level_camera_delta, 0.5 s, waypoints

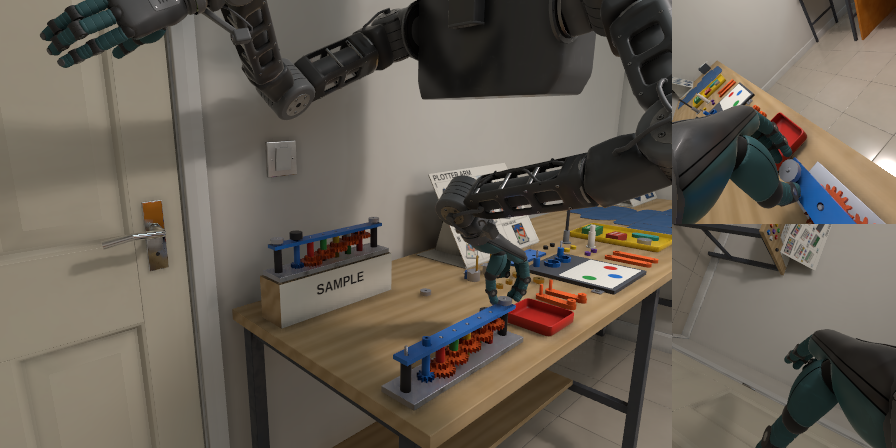R -322 -84 663, -87 44 21, -16 15 -98, 96, tips 15 -12 123, 21 106 124, 4 106 125, -13 107 122. L 324 356 861, -1 100 1, -92 0 -38, 34, tips 15 -22 124, 23 -71 125, 6 -71 125, -10 -40 66. Base. Camera 451, 0 23 97, 100 2 0

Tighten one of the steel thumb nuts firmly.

R500500500500500499500 L500502499500477500501t500500500i500501500r500500499 B500500500
